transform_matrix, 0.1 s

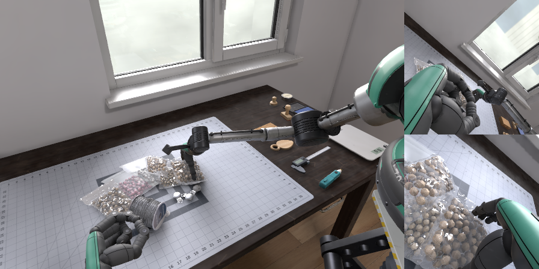R 584 -318 31, -1 -1 -100, 57 -82 0, 96, tips 15 -11 123, 21 104 125, 4 105 125, -12 105 122, -28 103 103. L 530 113 282, -41 -91 -9, -91 41 1, 0, tips 17 -40 105, 20 -52 107, 7 -44 68, -10 -41 60, -22 -40 55. Camera 340 384 679, 22 -80 -56, -97 -26 -1
right matrix: 0.823 0.568 -0.013 0.584 0.568 -0.823 -0.011 -0.318 -0.017 0.002 -1.000 0.031; gripper: 0.096; thumb: 0.015 -0.011 0.123; index: 0.021 0.104 0.125; middle: 0.004 0.105 0.125; ring: -0.012 0.105 0.122; little: -0.028 0.103 0.103
left matrix: -0.029 -0.912 -0.410 0.530 -0.084 0.410 -0.908 0.113 0.996 0.008 -0.088 0.282; gripper: 0.000; thumb: 0.017 -0.040 0.105; index: 0.020 -0.052 0.107; middle: 0.007 -0.044 0.068; ring: -0.010 -0.041 0.060; little: -0.022 -0.040 0.055

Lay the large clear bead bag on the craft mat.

right matrix: 0.823 0.568 -0.013 0.584 0.568 -0.823 -0.012 -0.318 -0.017 0.002 -1.000 0.030; gripper: 0.085; thumb: 0.015 -0.002 0.125; index: 0.021 0.096 0.126; middle: 0.004 0.101 0.125; ring: -0.012 0.100 0.122; little: -0.028 0.102 0.104
left matrix: -0.029 -0.912 -0.410 0.530 -0.084 0.410 -0.908 0.112 0.996 0.008 -0.088 0.282; thumb: 0.018 -0.041 0.105; index: 0.020 -0.050 0.106; middle: 0.007 -0.044 0.067; little: -0.021 -0.040 0.055
